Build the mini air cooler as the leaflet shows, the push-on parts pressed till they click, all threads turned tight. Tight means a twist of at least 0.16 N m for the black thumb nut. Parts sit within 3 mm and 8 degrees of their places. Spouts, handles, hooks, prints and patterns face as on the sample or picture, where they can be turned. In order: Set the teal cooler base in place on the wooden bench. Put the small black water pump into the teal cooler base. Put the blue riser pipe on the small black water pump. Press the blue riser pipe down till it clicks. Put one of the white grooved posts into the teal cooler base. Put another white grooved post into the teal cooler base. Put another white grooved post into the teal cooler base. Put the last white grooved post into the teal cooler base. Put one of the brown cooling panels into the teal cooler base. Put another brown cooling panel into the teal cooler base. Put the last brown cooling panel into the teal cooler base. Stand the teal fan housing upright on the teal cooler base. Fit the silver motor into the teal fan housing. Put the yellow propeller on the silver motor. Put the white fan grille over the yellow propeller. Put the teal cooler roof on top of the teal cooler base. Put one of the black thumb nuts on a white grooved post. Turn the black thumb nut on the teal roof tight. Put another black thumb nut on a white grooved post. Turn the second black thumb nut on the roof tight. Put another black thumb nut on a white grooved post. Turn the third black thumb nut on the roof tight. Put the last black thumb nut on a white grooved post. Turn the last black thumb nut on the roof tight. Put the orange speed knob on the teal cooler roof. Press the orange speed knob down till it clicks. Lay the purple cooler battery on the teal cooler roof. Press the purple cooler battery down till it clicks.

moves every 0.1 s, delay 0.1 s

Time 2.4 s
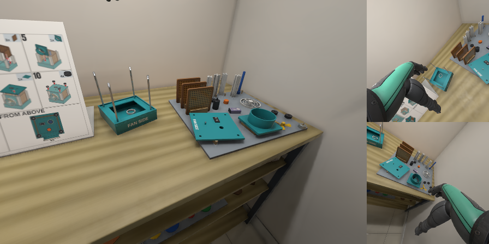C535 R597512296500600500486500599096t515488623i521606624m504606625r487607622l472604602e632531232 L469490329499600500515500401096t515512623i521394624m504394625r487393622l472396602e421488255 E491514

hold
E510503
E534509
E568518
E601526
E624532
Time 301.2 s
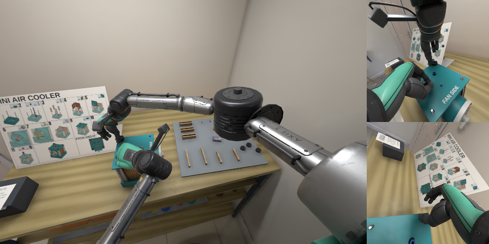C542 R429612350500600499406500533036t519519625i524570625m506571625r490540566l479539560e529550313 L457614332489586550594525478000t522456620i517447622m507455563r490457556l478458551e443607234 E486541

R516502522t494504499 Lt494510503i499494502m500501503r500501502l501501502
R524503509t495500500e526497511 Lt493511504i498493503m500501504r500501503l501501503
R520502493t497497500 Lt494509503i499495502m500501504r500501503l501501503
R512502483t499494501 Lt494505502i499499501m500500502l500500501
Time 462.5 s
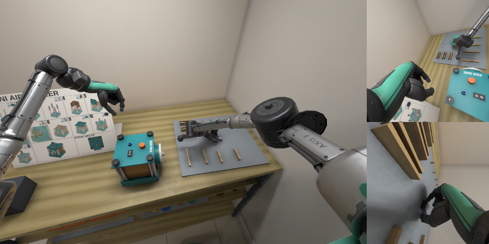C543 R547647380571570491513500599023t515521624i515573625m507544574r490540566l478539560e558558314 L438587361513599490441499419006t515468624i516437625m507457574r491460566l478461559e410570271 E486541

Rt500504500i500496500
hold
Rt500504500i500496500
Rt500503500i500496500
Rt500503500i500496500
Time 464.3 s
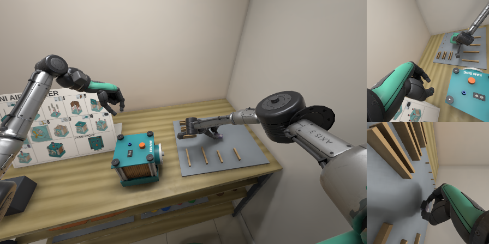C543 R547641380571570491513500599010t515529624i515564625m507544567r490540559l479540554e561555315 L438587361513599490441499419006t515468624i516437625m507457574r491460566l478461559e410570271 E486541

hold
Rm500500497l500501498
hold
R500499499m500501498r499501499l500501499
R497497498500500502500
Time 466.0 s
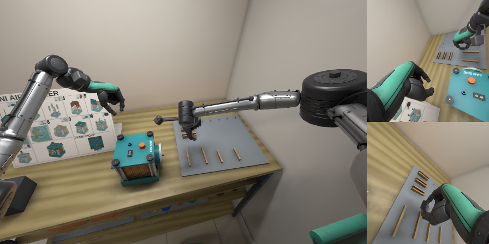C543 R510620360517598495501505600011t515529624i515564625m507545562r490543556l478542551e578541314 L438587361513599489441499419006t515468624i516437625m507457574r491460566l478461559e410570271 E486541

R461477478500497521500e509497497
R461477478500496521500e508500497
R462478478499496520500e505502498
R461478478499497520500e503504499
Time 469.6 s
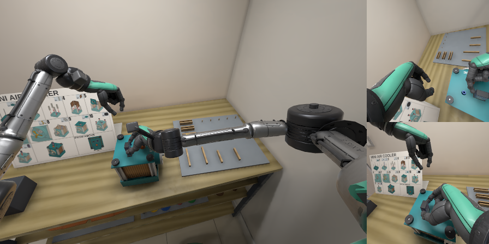C543 R455605331430571490483497599013t515527624i515566625m507545562r490543556l478542551e577559311 L438587361513599490441499419006t515468624i516437625m507457574r491460566l478461559e410570271 E486541

Rt500495500i500505500m500499504r500498504l501498502
Rm500499506l500499503
Ri500503500m500500506r500498507l500498506
Rm499500506
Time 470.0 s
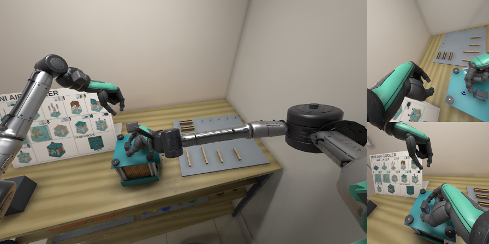C543 R455605331431571490483497599020t515522624i515571625m507544567r490541559l478540554e577559311 L438587361513599490441499419006t515468624i516437625m507457574r491460566l478461559e410570271 E486541

R500498500m499500505r500500504l500500503
R500496500m500499504r500500502l501500502
R500492500m500500502r500500502
R500488500e501491503
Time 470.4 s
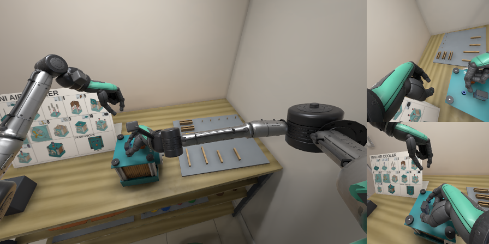C543 R455604331430571490483497599021t515522624i515572625m506543573r490541564l478539558e577559311 L438587361513599490441499419006t515468624i516437625m507457574r491460566l478461559e410570271 E486541

R500485500501499499500m500500501r500500501l500500501e500487504
R500485499502497497500
R500488498503495493500
R500493497504493489500
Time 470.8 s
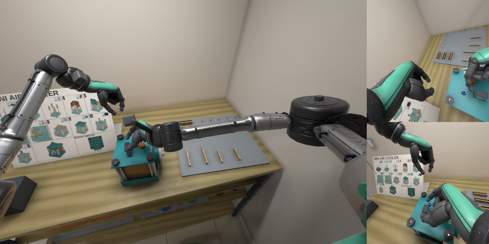C543 R455600331432572490482496598021t515522624i515572625m506543574r490541565l478539559e577554312 L438587361513599490441499419006t515468624i516437625m507457574r491460566l478461559e410570271 E486541

R500496497505491487500
R499497496506490485500
R499498496507489484500
R499498496507489484500e485476506
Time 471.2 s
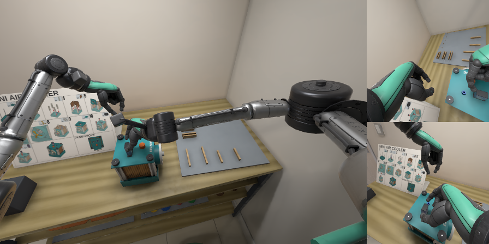C543 R455598330446583489470494595021t515522624i515572625m506543574r490541566l478539560e574547315 L438587361513599490441499419006t515468624i516437625m507457574r491460566l478461559e410570271 E486541

R500498496507489484500e484476505
R500497496507489484500e483477504
R500499495506489484500e481480503
R499498495506490484500e482480503
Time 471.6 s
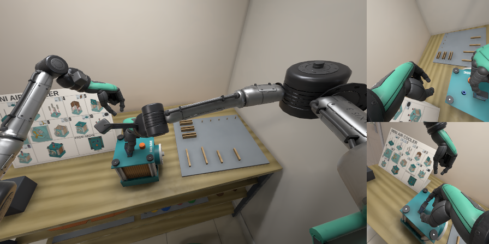C543 R456598328470595491452493588021t515522624i515572625m506543574r490541566l478539560e567538317 L438588361513599490441499419006t515468624i516437625m507457574r491460566l478461559e410570271 E486541

R499499495506490485500e481482502 Le498500500
R499500495507490485500e483485501
R500498497506491487500e485486500
R500503496504493489500 Le501500499
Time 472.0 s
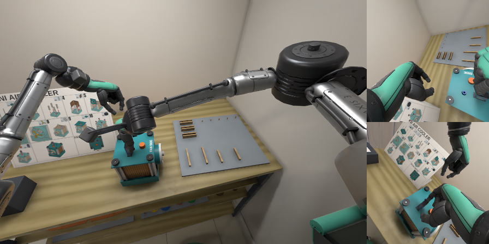C543 R457597326492600498439497579021t515522624i515572625m506543574r490541566l478539560e560530317 L438587361513599490441499419006t515468624i516437625m507457574r491460566l478461559e410569270 E486541

R500504498503495493500
R499504499
R501510499
R501510499
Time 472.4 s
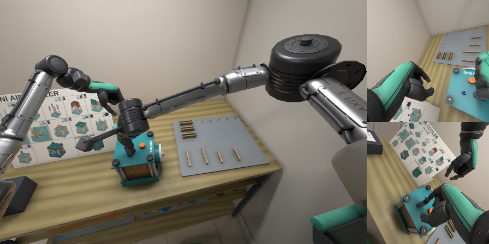C543 R457599326500600501435499576021t515522624i515572625m506543574r490541566l478539560e556528317 L438587361513599490441499419006t515468624i516437625m507457574r491460566l478461559e410570271 E486541

R501511499499500499500
R501512499
Ri500501501
hold
hold
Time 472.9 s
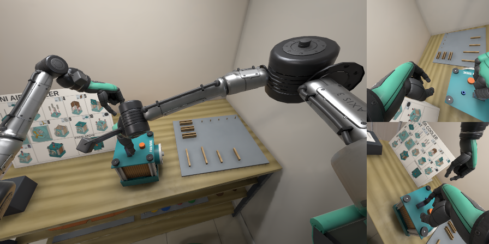C543 R456600327499600503435497576020t515522624i515571624m506543574r490541566l478539560e555528318 L438587361513599490441499419006t515468624i516437625m507457574r491460566l478461559e410570271 E486541

R501510499i500503502 Lt500507500i499494500
R501507498 Lt500512500i499489500
R501502499 Lt500516500i500484500
R502496499i500503501 Lt500517500i500483500
R504488501 Lt500518500i500483500
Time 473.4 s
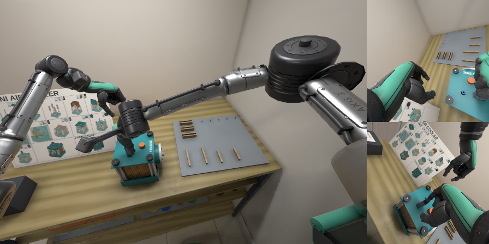C543 R457599326500600502435498576021t515522624i515572626m506543574r490541566l478539560e555528318 L438587361513599490441499419023t515480625i515426625m507456574r491460566l478461559e410570271 E486541

R508480502t500498501i500502500 Lt500518500i500483500
R516478504t500492500i500506499 Lt500518499i500483499
R524481505t500487500i500511499 Lt500516498i500485498
R533486507t500484500i500515499
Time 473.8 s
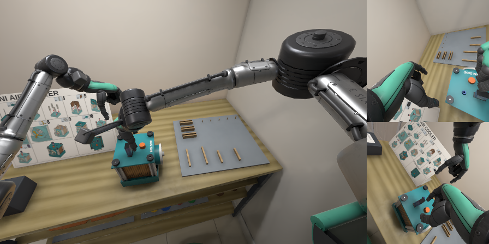C543 R460593327501600501435500576026t515519624i515576626m506543574r490541566l478539560e560525317 L438587361513599490441499419058t515503625i515403625m506456574r491460566l478461559e410570270 E486541

R539489509t500483500i500516500e541492492 Lt500504499
R541491510t500483500i500516500e543492489
R541492510t500484498i500515498
R536493509t500490498
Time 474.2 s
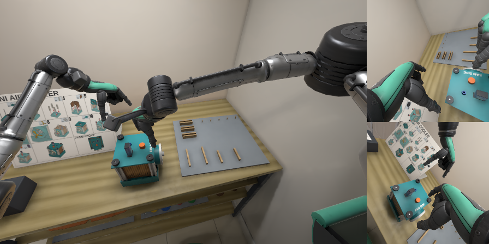C543 R475588330500600501435500576058t515497625i515597626m506543574r490541566l478539560e575522314 L438587361513599490441499419072t515512623i515394623m506456574r491460566l478461559e410570270 E486541

R530493507
R521496505
R514498503
hold
